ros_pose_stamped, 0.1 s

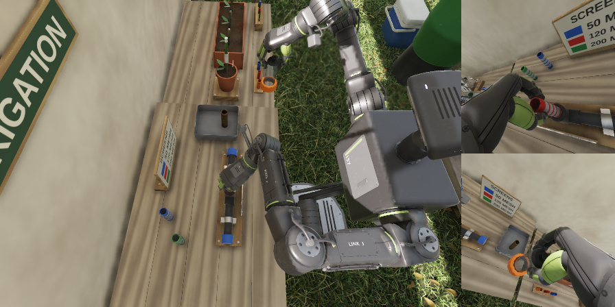R 358 -330 408, -1 0 -100, 98 -18 -1, 32, tips 16 21 124, 23 69 126, 7 68 126, -10 43 56, -22 42 51. L 496 -2 178, 3 3 -100, -87 -49 -4, 23, tips 15 -25 124, 24 -63 125, 6 -63 126, -10 -43 56, -22 -41 51. Base. Camera 504 276 983, -1 -44 -90, -100 1 1
right_pose: {position: {x: 0.3576, y: -0.3303, z: 0.4077}, orientation: {x: -0.766, y: -0.642, z: 0.003, w: 0.002}}
right_gripper: {position: 0.0321}
right_thumb: {thumb_x: 0.0156, thumb_y: 0.0213, thumb_z: 0.1245}
right_index: {index_x: 0.0233, index_y: 0.0685, index_z: 0.1256}
right_middle: {middle_x: 0.0067, middle_y: 0.0682, middle_z: 0.1258}
right_ring: {ring_x: -0.0101, ring_y: 0.0433, ring_z: 0.0558}
right_little: {little_x: -0.0220, little_y: 0.0421, little_z: 0.0511}
left_pose: {position: {x: 0.4963, y: -0.0018, z: 0.1778}, orientation: {x: -0.864, y: 0.503, z: -0.005, w: 0.020}}
left_gripper: {position: 0.0225}
left_thumb: {thumb_x: 0.0151, thumb_y: -0.0254, thumb_z: 0.1244}
left_index: {index_x: 0.0242, index_y: -0.0628, index_z: 0.1254}
left_middle: {middle_x: 0.0059, middle_y: -0.0629, middle_z: 0.1260}
left_ring: {ring_x: -0.0100, ring_y: -0.0429, ring_z: 0.0558}
left_little: {little_x: -0.0218, little_y: -0.0412, little_z: 0.0511}
base: {forward: 0.0000, left: 0.0000, turn_left: 0.000}

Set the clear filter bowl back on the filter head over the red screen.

right_pose: {position: {x: 0.3577, y: -0.3302, z: 0.4079}, orientation: {x: -0.767, y: -0.642, z: 0.003, w: 0.003}}
right_gripper: {position: 0.0170}
right_thumb: {thumb_x: 0.0171, thumb_y: 0.0473, thumb_z: 0.1175}
right_index: {index_x: 0.0215, index_y: 0.0553, index_z: 0.1218}
right_middle: {middle_x: 0.0063, middle_y: 0.0561, middle_z: 0.1216}
right_ring: {ring_x: -0.0102, ring_y: 0.0436, ring_z: 0.0556}
right_little: {little_x: -0.0216, little_y: 0.0421, little_z: 0.0511}
left_pose: {position: {x: 0.4964, y: -0.0017, z: 0.1775}, orientation: {x: -0.864, y: 0.503, z: -0.005, w: 0.020}}
left_gripper: {position: 0.0213}
left_thumb: {thumb_x: 0.0151, thumb_y: -0.0246, thumb_z: 0.1244}
left_index: {index_x: 0.0242, index_y: -0.0633, index_z: 0.1254}
left_middle: {middle_x: 0.0059, middle_y: -0.0635, middle_z: 0.1260}
left_ring: {ring_x: -0.0101, ring_y: -0.0432, ring_z: 0.0557}
left_little: {little_x: -0.0214, little_y: -0.0412, little_z: 0.0511}
base: {forward: 0.0000, left: 0.0001, turn_left: 0.000}
